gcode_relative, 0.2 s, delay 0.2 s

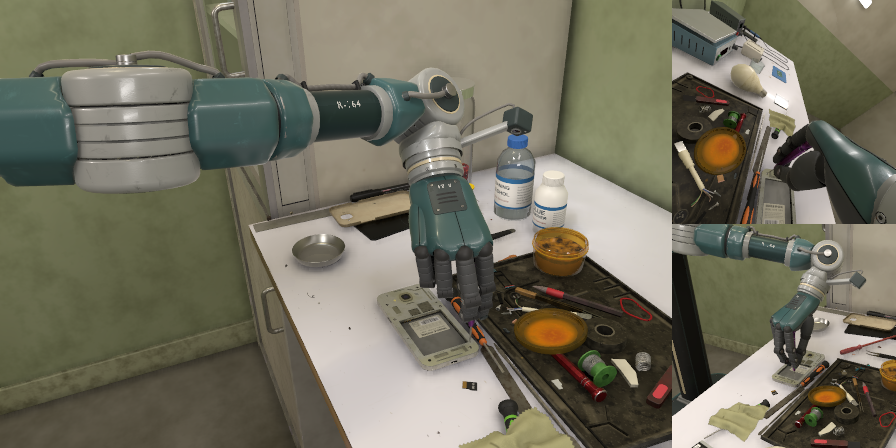R 669 -335 64, 2 -16 -99, -29 -95 14, 0, tips 15 40 125, 24 54 126, 7 56 125, -10 41 61, -21 40 55. Camera 398 -757 447, 26 83 -49, 94 -33 -8

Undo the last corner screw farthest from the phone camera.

G91 G1 X-0.6 Y0.0 Z-2.5 A0.0 B0.0 C0.0 S0.3
